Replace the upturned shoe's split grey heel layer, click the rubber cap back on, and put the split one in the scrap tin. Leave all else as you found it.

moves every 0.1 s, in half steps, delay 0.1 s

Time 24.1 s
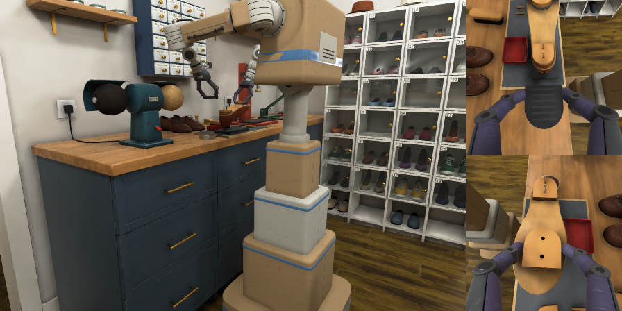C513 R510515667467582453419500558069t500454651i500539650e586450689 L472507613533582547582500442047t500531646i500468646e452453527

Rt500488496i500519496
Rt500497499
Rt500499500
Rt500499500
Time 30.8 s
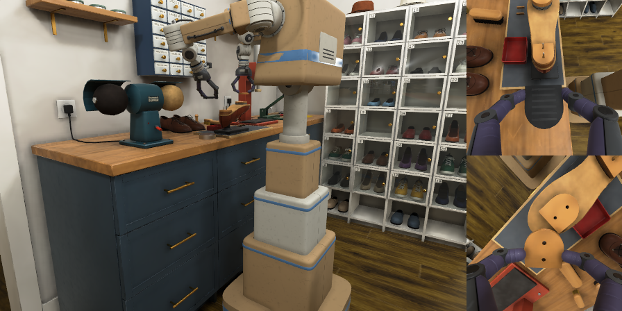C513 R513505676500600501401500490046t500468631i500530631e566417678 L472507613533582547582500442047t500531646i500468646e452453527

R447506406499542502500
R449506407500544500500e437512447
R449506407500544500500e436508437
R449506409499542502500e440512434
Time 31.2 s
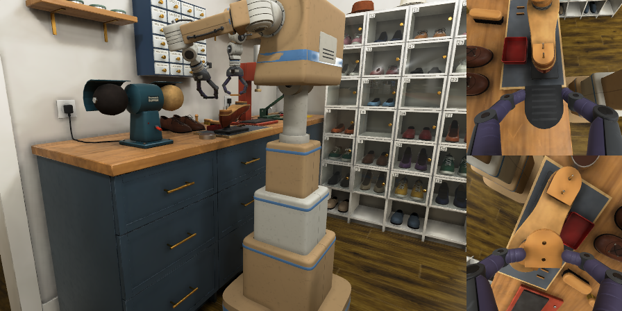C513 R500506656500600500402500522046t500468631i500530631e552418667 L472507613533582547582500442047t500531646i500468646e452453527

R448506408499542502500
R457516427499538502500
R475536455499532502500
R490542479501524503500
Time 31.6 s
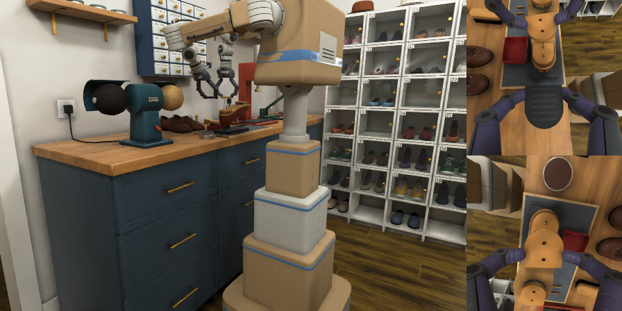C513 R490510639500600500413500550046t500468631i500530631e540422653 L472507613533582547582500442047t500531646i500468646e452453527

R500536493501516503500
R503522499
R504508501500502500500
hold
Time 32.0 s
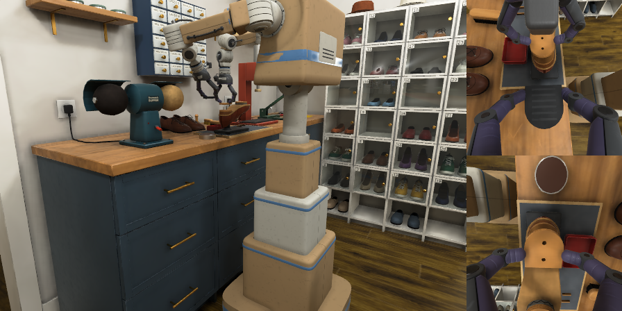C513 R489517637500600500419500558046t500468631i500530631e538429651 L472507613533582547582500442047t500531646i500468646e452453527

hold
hold
hold
R506498502
R508498503
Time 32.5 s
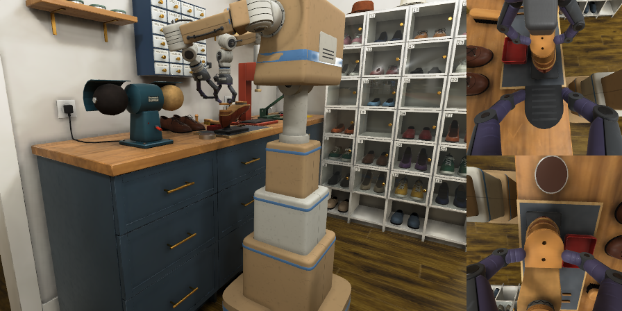C513 R489517637500600500419500558046t500468631i500530631e538429651 L472507613533582547582500442047t500531646i500468646e452453527

hold
R504498501
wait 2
R506506499
R507514497502500501500
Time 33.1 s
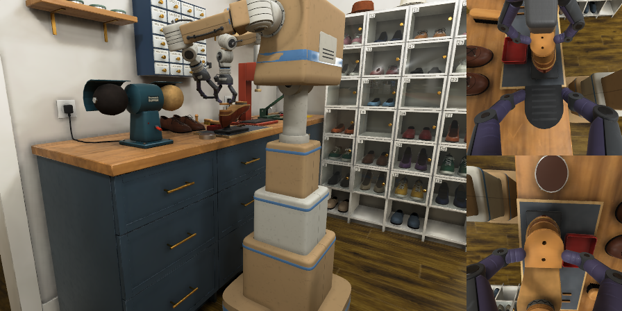C513 R489517638500600500419500558046t500468631i500530631e538429652 L472507613533582547582500442047t500531646i500468646e452453527

R506518499
R504520501
R504528501
R504532501t500508499i500486496
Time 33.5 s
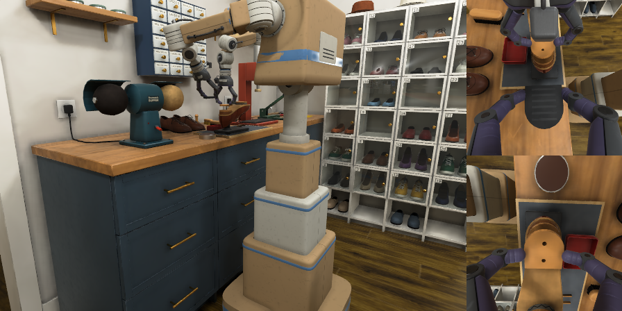C513 R489520637499600501419499558047t500468630i500531630e538430652 L472507613533582547582500442047t500531646i500468646e452453527

R504530501t500505501i500490499 L501498503
R504516501t500504500i500491498
R506498499t500504500i500495500
Rt500505499i500494499
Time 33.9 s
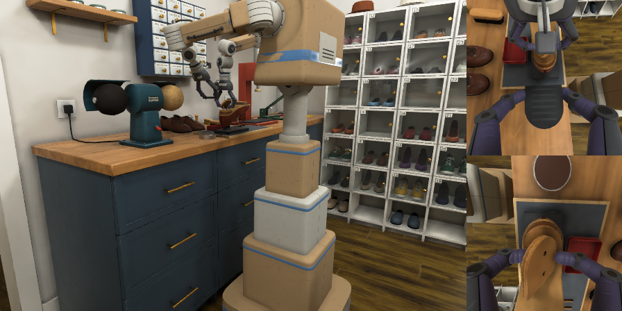C513 R489524638500600501419499558031t500473629i500521628e537433651 L472507614533582547582500442047t500531646i500468646e452453528

Rt500505499i500493499
Rt500505498i500493498
Rt500505499i500492498
Rt500506499i500491497
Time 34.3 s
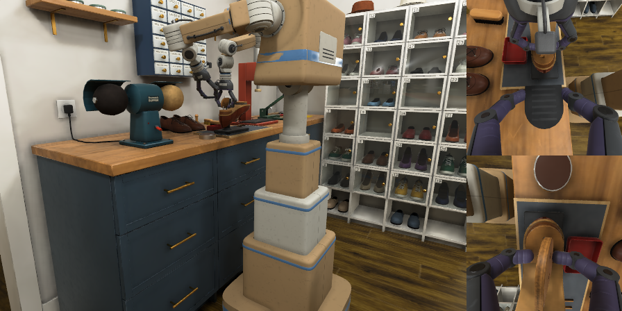C513 R489524637500600501419499558021t500479628i500516628e537433652 L472507613533582547582500442047t500531646i500468646e452453527

R506492499500502500500t500505499i500490497
R507484497499504497500t500506499i500489496
R508478498501504496500t500505499i500488495
R509474497502504494500t500505499i500487494
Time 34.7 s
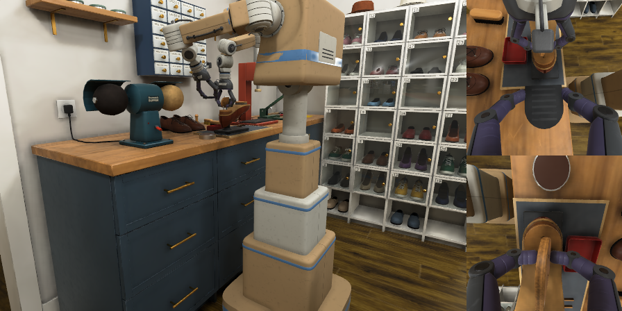C513 R489523638501600501420500560011t500486627i500513629e537433651 L472507613533582547582500442047t500531646i500468646e452453527

R509474497502506494500t500505499i500487494
R506474499501506496500t500507498i500490496
R503476502501506496500
R503478502501506496500t500508497i500490495
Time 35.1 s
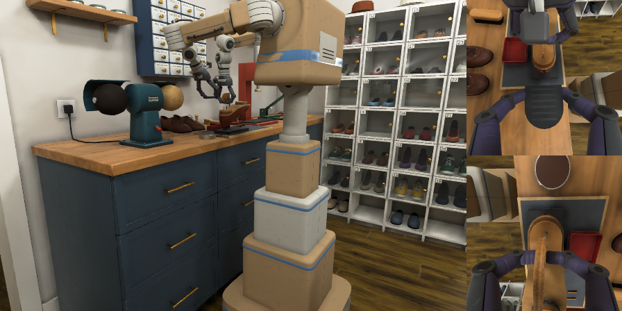C513 R490518637505600501422503562003t500488627i500508628e536430648 L472507613533582547582500442047t500531646i500468646e452453527

R506486499501504496500t500508496i500488494
R506494499
hold
hold
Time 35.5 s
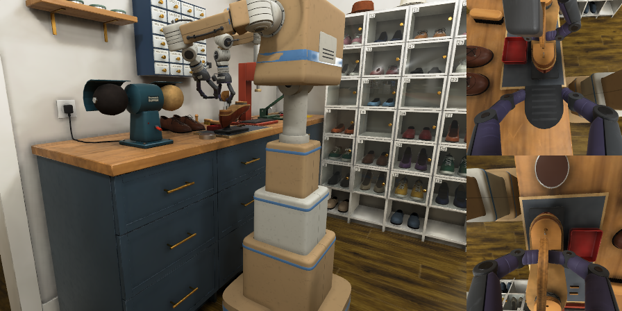C513 R490516637508600502424505565002t500489628i500508629e535429646 L472507613533582547582500442047t500531646i500468646e452453527

R507494500501500506500
R509492501503498509500
R513488502505498515500
R516482501504498519500
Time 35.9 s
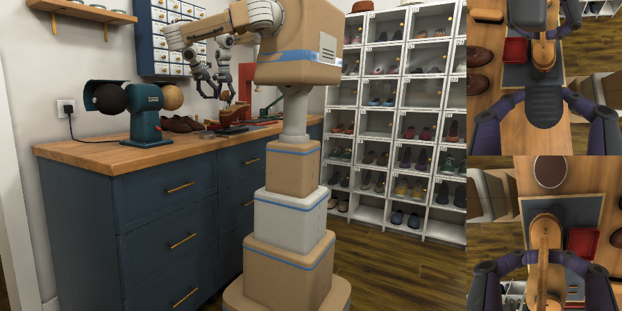C513 R490515638504600503423501564002t500489628i500508629e537428649 L472507613533582547582500442047t500531646i500468646e452453527

R514482500506498520500e528508549
R512484500504498519500e519540541
R509492501503498514500e514544530
R506504502503500507500e506528513
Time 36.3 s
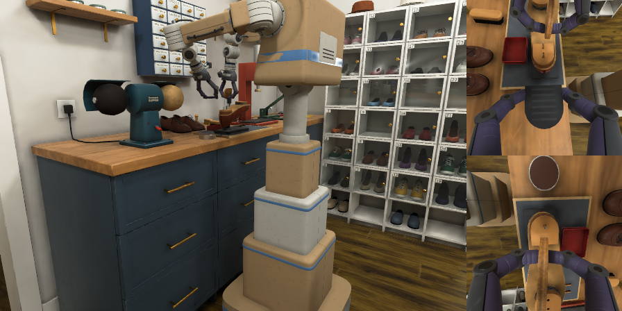C513 R492512638489599507423488563002t500489628i500508629e543430660 L472507613533582547582500442047t500531646i500468646e452453527

R503514499e499518502
R502516497e497516498
R504516498
R503514499
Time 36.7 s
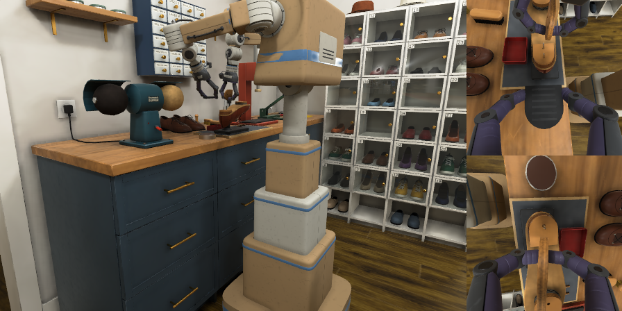C513 R492515638486599508424485563002t500489628i500508629e543435662 L472507613533582547582500442047t500531646i500468646e452453527

R503508499
hold
hold
Rt500509495i500488494
Rt500507496i500491496
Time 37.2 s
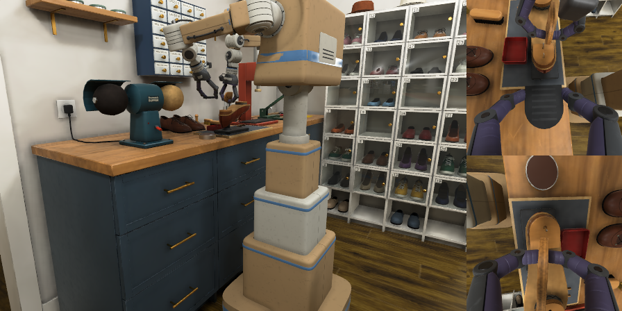C513 R492517638487599508424485563002t500489628i500508629e543437661 L472507613533582547582500442047t500531646i500468646e452453527

Rt500502499i500497499
R504496501t500499500i500501500
R504494501t500496500i500503500
R503494499t500495500i500504499
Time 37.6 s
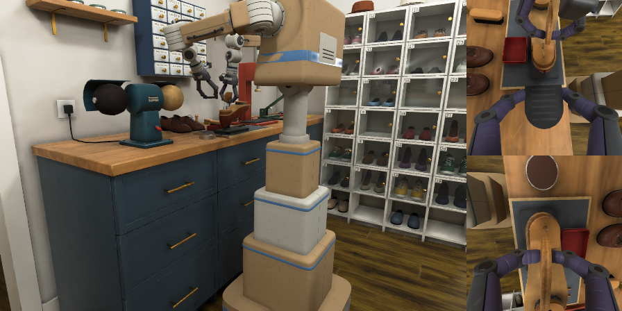C513 R492517638487599508424485563004t500488629i500509630e543437662 L472507613533582547582500442047t500531646i500468646e452453527

R503494499t500483501i500518499
R503492499t500479505i500526506
R504486501499500502500t500481507i500522507
R508478505496500502500
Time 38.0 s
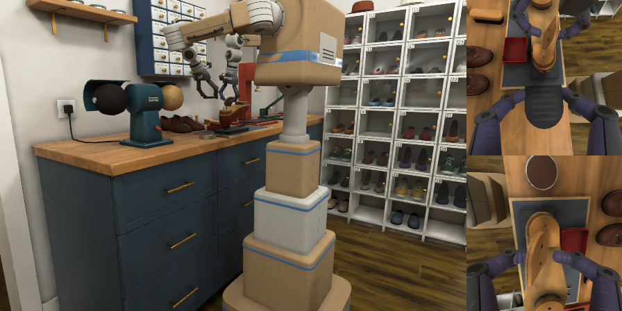C513 R492516638487599508424485563033t500474630i500523631e543436662 L472507613533582547582500442047t500531646i500468646e452453527

R516476520490498505500t500496503e531486537
R526482534482496510500e556482561
R533488548473496511500e578490575
R537492553471496512500
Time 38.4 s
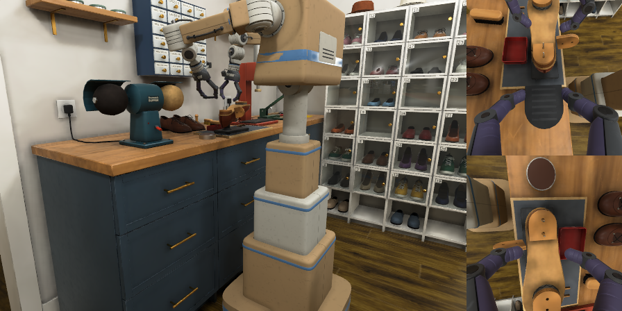C513 R494512642482598501423486563056t500463636i500536636e550433669 L472507613533582547582500442047t500531646i500468646e452453527

R538492556470494514500
R538494556468494512500
R536494555468494512500
R535494552470496514500
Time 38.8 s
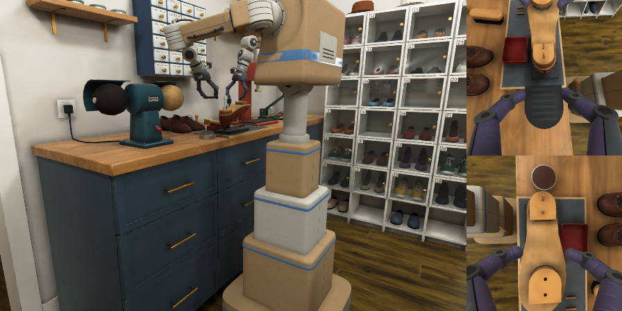C513 R503511655473593475422494562056t500463636i500536636e575438687 L472507613533582547582500442047t500531646i500468646e452453527

R531494547472496513500
R525496538479496510500
R519496526484498506500
R511496512490498505500
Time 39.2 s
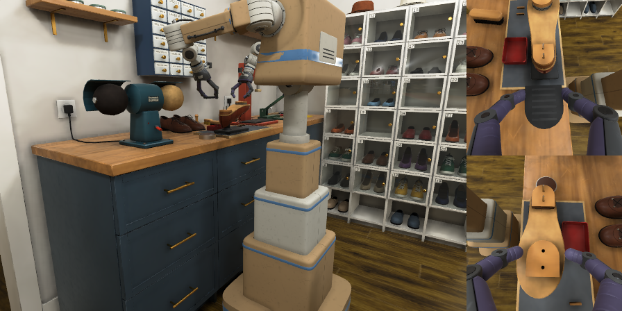C513 R508510664467585459420498560056t500463636i500536636e586441690 L472507614533582547582500442047t500531646i500468646e452453527

R507498504
hold
hold
hold
hold
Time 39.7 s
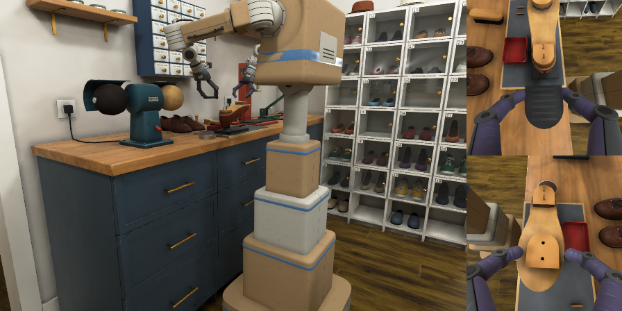C513 R510510666465582454420499560056t500463636i500536636e588442690 L472507613533582547582500442047t500531646i500468646e452453527

hold
R499496494
R498496492
hold
R501498496498500499500
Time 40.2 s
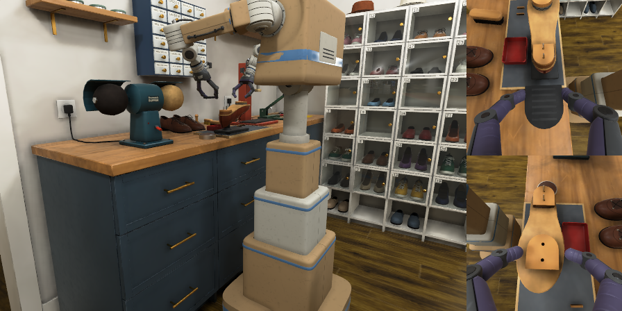C513 R509510666465582454420499560056t500463636i500536636e588442690 L472507614533582547582500442047t500531646i500468646e452453527

hold
hold
R502502497
R502508497
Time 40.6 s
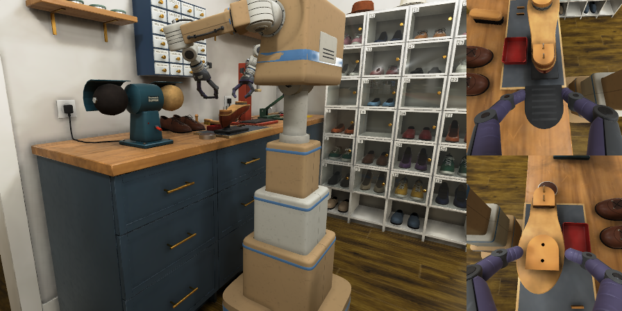C513 R509510666466582454420500560056t500463636i500536636e587442690 L472507614533582547582500442047t500531646i500468646e452453527

R502516497
R502522497
R502520497
R502514497
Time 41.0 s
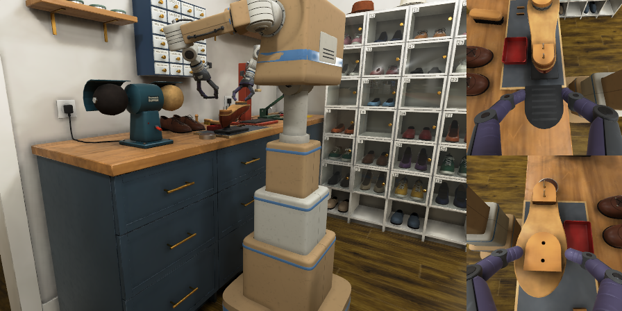C513 R509514666466582454420500560056t500463636i500536636e587444690 L472507613533582547582500442047t500531646i500468646e452453527

R501508496
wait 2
Rt500501499i500498497
Rt500505494i500495494
hold
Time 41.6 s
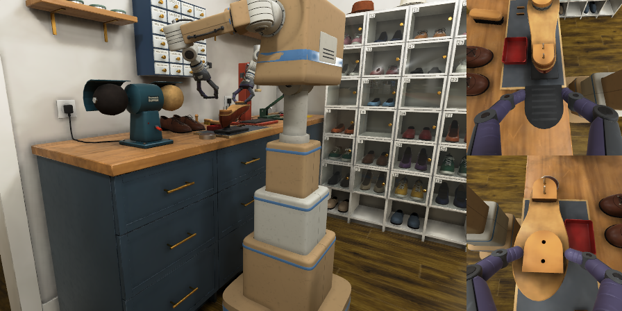C513 R509516665466582454420500560054t500464636i500535635e587445690 L472507613533582547582500442047t500531646i500468646e452453527

Ri500496497
Rt500500503i500497501
Rt500500504i500496501
Rt500502502i500495499
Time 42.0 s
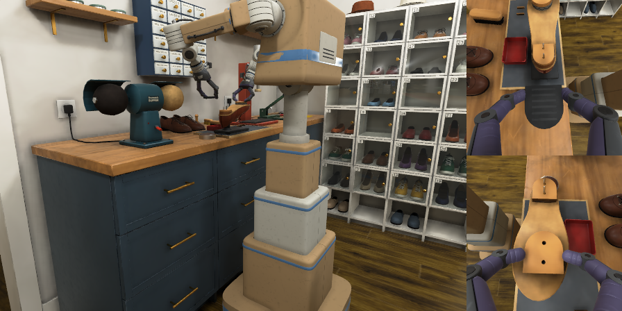C513 R509516665466582454420500560048t500467633i500531632e587445690 L472507613533582547582500442047t500531646i500468646e452453527

R502498497t500503499
Rt500504498
Rt500505495i500495497
hold
Ri500494498
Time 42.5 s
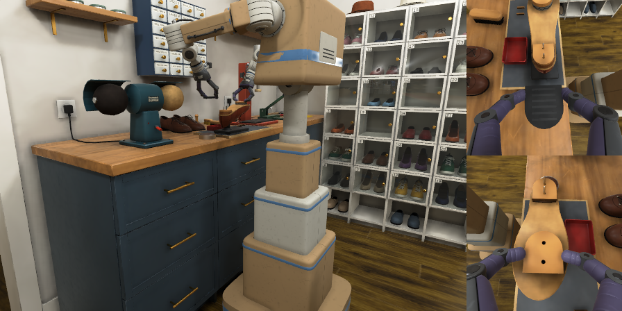C513 R509516665466582454420500560046t500468632i500530631e587445690 L472507613533582547582500442047t500531646i500468646e452453527

R501492498
R501486496t500505498i500492498
R495482490e488486500
R490482479t500506499i500490497
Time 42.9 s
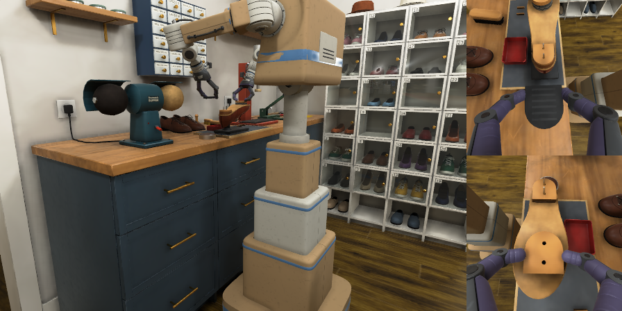C513 R509515666466582454420500560046t500468630i500531631e587445690 L472507614533582547582500442047t500531646i500468646e452453527

R476486463t500506498i500489496
R466492446
R458496437t500508497i500487495
R454496432
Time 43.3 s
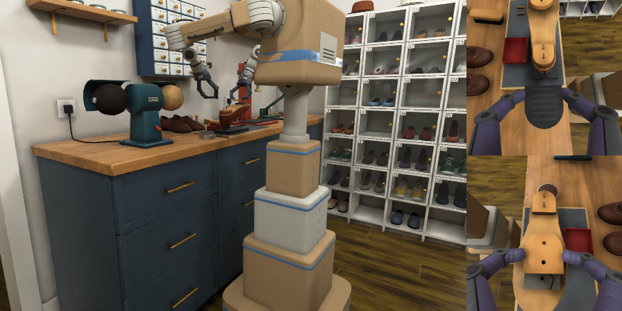C513 R504513659466582454420500560046t500468631i500530631e583444689 L472507614533582547582500442047t500531646i500468646e452453527

R456498433500498500500t500509497i500486495
R456496433i500485494
R460500438
R464506445t500511496i500483493e452502475
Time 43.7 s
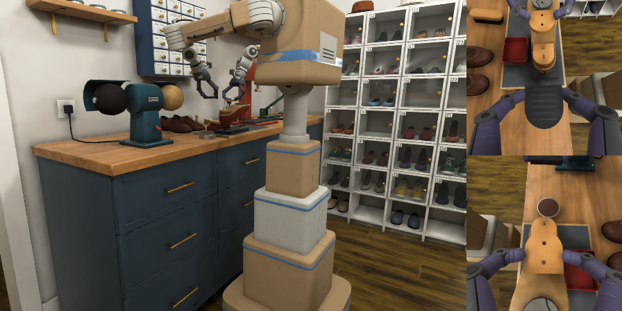C513 R494513645467582453419501559046t500468631i500530631e572446685 L472507613533582547582500442047t500531646i500468646e452453527

R476512463e467504481
R492518483
R502514497
hold
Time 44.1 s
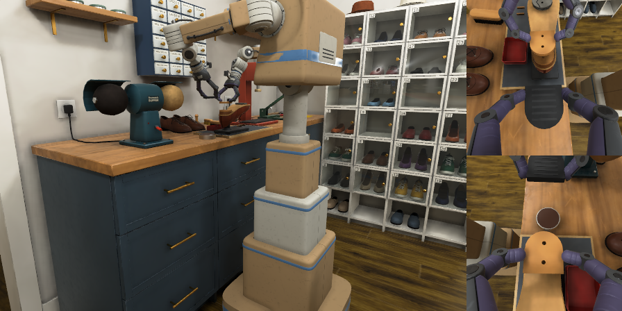C513 R488516637466582453419501559046t500468631i500530631e565447681 L472507613533582547582500442047t500531646i500468646e452453527

hold
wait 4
R503496499
hold
hold
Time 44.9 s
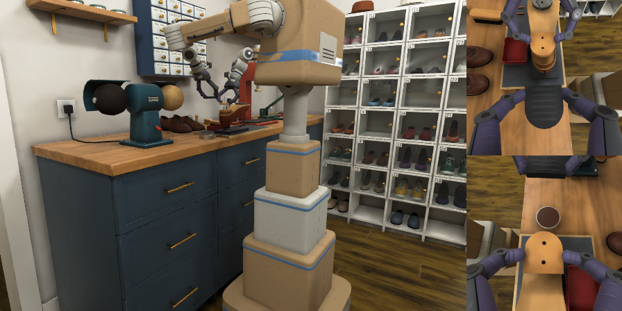C513 R489517637466582453419500559046t500468631i500530631e565448681 L472507613533582547582500442047t500531646i500468646e452453527

R502504497501500498500
R502510494502500497500
R502512494
R502514497
R503514499
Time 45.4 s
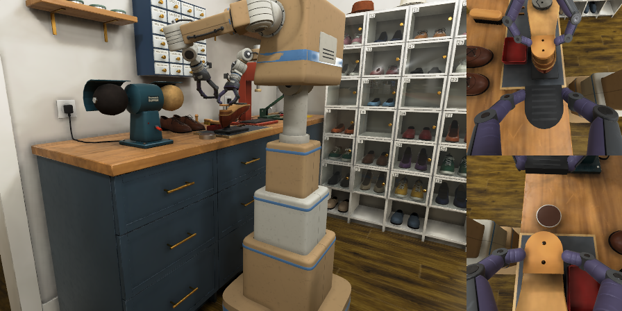C513 R489519637468583454419501559046t500468631i500530631e564448680 L472507613533582547582500442047t500531646i500468646e452453527

R503510499
R503504499
R503500499
hold
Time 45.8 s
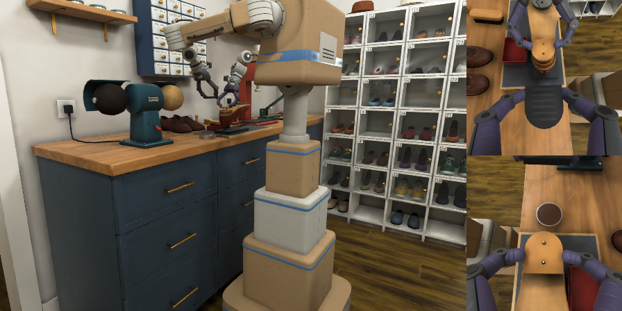C513 R489522637468583454419501559046t500468631i500530631e564450680 L472507613533582547582500442047t500531646i500468646e452453527

hold
Rt500505499i500491497
R503496499t500501500i500499500
Rt500498503i500502500
R503494499t500496506i500505503
Ri500506505
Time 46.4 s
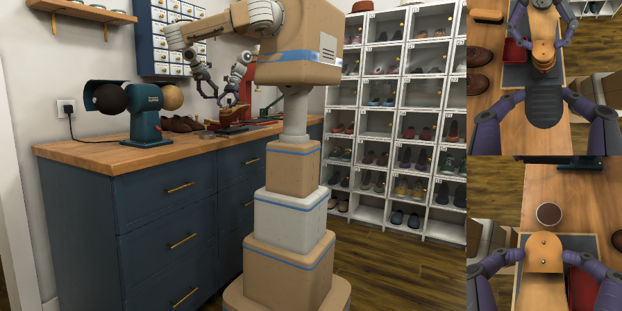C513 R489522637468583454419501559047t500467632i500531631e564450680 L472507613533582547582500442047t500531646i500468646e452453527

R502492497t500499501i500505505
R502482497
R504472501 L503496499
R512458510 L512498508
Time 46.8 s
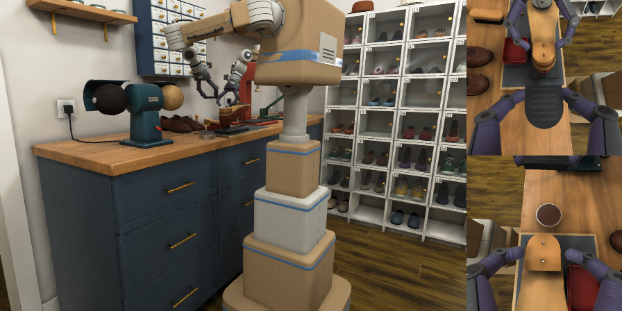C513 R489519637467583454419501559055t500465635i500537636e564449680 L472507613533582547582500442047t500531646i500468646e452453527

R522452524503500499500t500499500 L520502520
R537464546505500496500t500499501 L533504541499500502500
R551482564506500494500t500498501 L545506558
R557492573506502494500t500499501 L552508567499500502500
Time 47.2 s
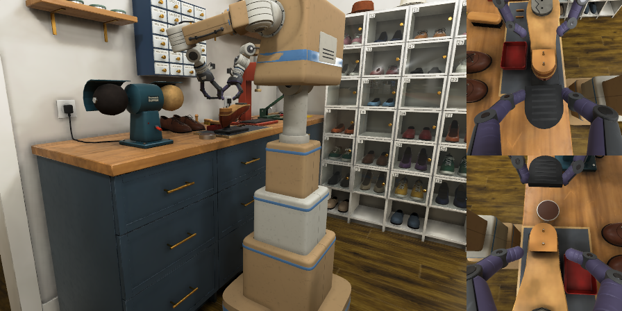C513 R494512644469584456420501559056t500464635i500537636e569444683 L477508620533582546581500442047t500531646i500468646e454453533

R556494575508502495500e542480520 L555510569499500502500
R550494566508500495500e533476515 L551510564
R545494556506500494500 L545512556501500503500
R534494539505500496500 L530516534
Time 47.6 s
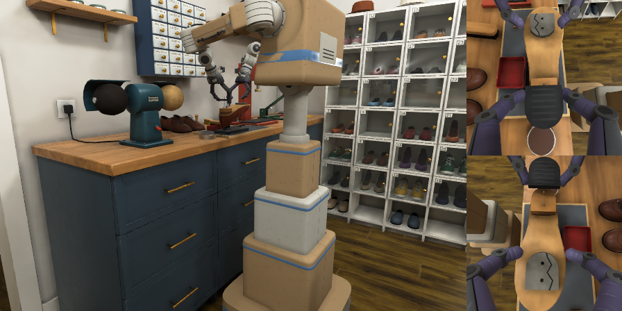C513 R506511661471587461420500560057t500463636i500537636e579440688 L488511635533583545581500442047t500531646i500468646e462453548

R521494523 L513520513t500470490i500546478
R511496509 L503514499500500500500
hold
hold
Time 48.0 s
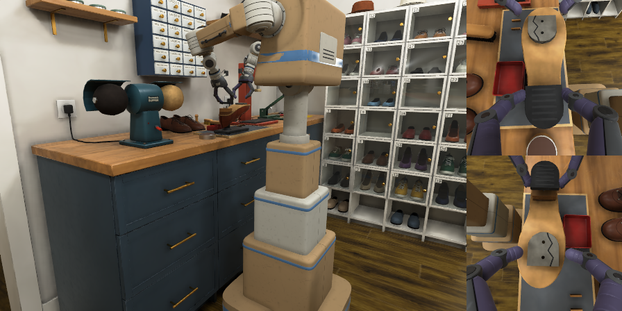C513 R510511666472588462420500560057t500463636i500537636e583439689 L491515639532583545581500442047t500531646i500468646e467454553

hold
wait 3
R499498494 L502496494
hold
L502498494
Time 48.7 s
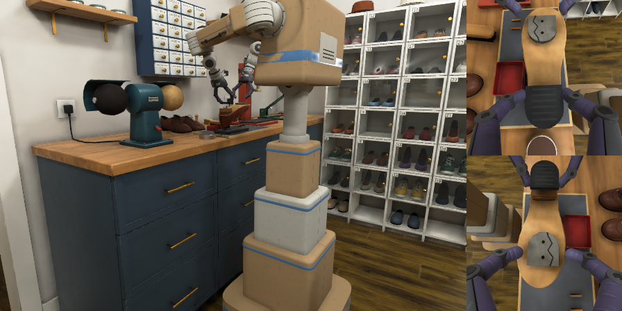C513 R510511666472588462420500560057t500463636i500537636e583439689 L491515639532583545581500442047t500532646i500468646e467454553

hold
hold
L501502496
L499508494501500498500
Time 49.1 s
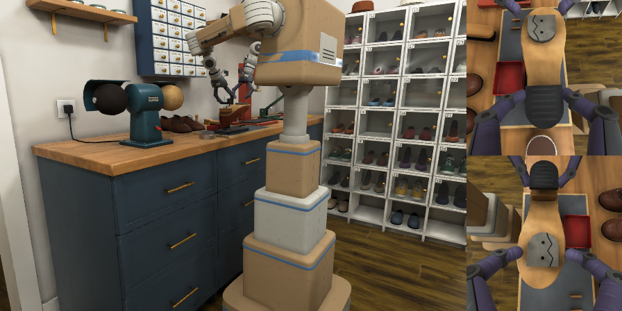C513 R509511666472588462420500560057t500463636i500537636e583439689 L491515639532583545581500442047t500532646i500468646e467454553

L499510494
L499510494
L501508496
L501508496
